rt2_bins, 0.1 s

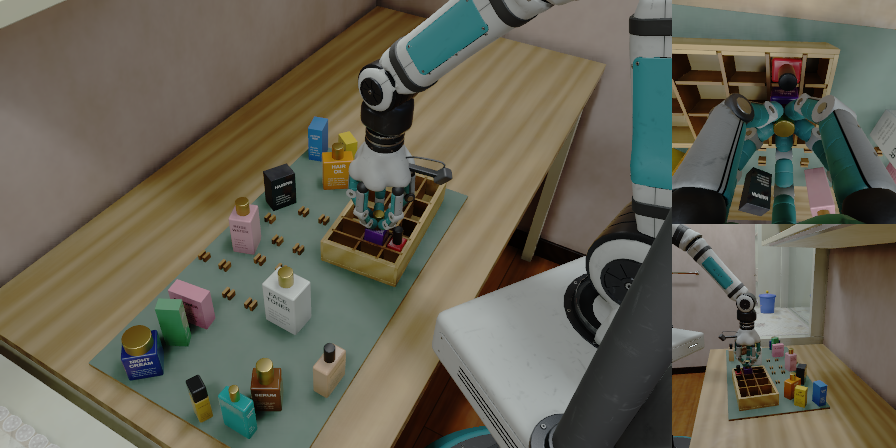R 428 154 861, -2 2 -100, 23 97 1, 13, tips 0 -15 146, 15 -5 146, 9 11 146, -8 11 145, -13 -5 146. Base. Camera -215 538 1545, 66 -31 -69, -42 -91 1

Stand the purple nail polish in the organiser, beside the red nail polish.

0 128 128 125 128 128 128 255 128 124 131 133 126 134 131 133 134 125 133 134 123 126 134 128 128 128
